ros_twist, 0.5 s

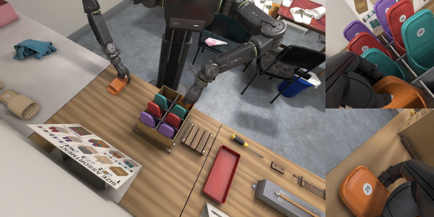R 272 -357 814, 15 -9 -98, 49 87 0, 65, tips 13 2 105, 20 79 106, 5 80 105, -8 34 48, -18 34 44. L 524 6 979, -10 -8 -99, -86 50 4, 7, tips 13 -29 104, 20 -49 105, 5 -49 105, -8 -36 47, -18 -35 42. Base. Camera 1003 -183 1690, -51 9 -86, -1 99 11

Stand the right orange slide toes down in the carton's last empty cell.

right_twist: {linear: {x: 0.003, y: 0.003, z: 0.089}, angular: {x: 0.02, y: -0.01, z: -0.01}}
right_gripper: {position: 0.050}
right_thumb: {thumb_x: 0.000, thumb_y: 0.000, thumb_z: 0.000}
right_index: {index_x: 0.000, index_y: 0.000, index_z: 0.000}
right_middle: {middle_x: 0.000, middle_y: 0.000, middle_z: 0.000}
right_ring: {ring_x: 0.001, ring_y: 0.003, ring_z: -0.003}
right_little: {little_x: -0.001, little_y: 0.002, little_z: -0.002}
left_twist: {linear: {x: 0.000, y: 0.001, z: -0.002}, angular: {x: 0.00, y: 0.00, z: 0.00}}
left_gripper: {position: 0.000}
left_thumb: {thumb_x: -0.003, thumb_y: 0.014, thumb_z: 0.005}
left_index: {index_x: 0.001, index_y: -0.006, index_z: 0.003}
left_middle: {middle_x: 0.001, middle_y: -0.005, middle_z: 0.002}
left_ring: {ring_x: 0.000, ring_y: 0.000, ring_z: 0.000}
left_little: {little_x: 0.000, little_y: 0.000, little_z: 0.000}
cmd_vel: {linear: {x: 0.000, y: 0.000}, angular: {z: 0.000}}
